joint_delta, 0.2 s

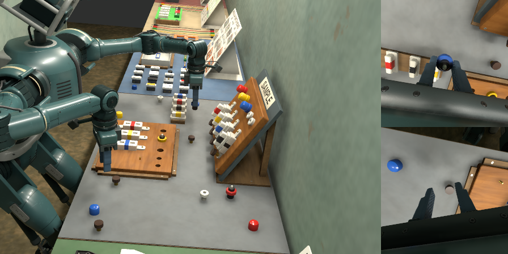R joints 120 70 -110 130 -77 90 27, 337 -268 887, 1 0 -100, -51 86 0, 40. L joints 91 41 -79 86 87 -100 53, 529 227 898, 5 1 -100, 14 -99 -1, 29. Torso joints 259. Base. Camera 696 -1318 1595, -10 88 -46, 98 15 8

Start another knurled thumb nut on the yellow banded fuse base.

R486563514461475539168500 L495457506528503495570471 B500500500
